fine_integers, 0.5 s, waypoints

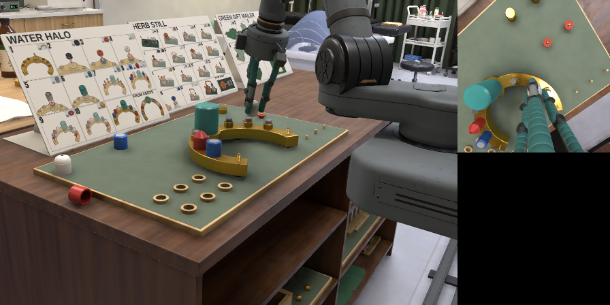R 541 -187 106, 20 -7 -98, 10 -99 10, 31. Base. Camera -78 850 426, 52 -78 -35, -82 -56 4
54147,-18715,10637,30348,1718,3069,3105,0,0,0

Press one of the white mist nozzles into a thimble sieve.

54138,-18640,10161,30333,1681,3111,2550,3,0,0
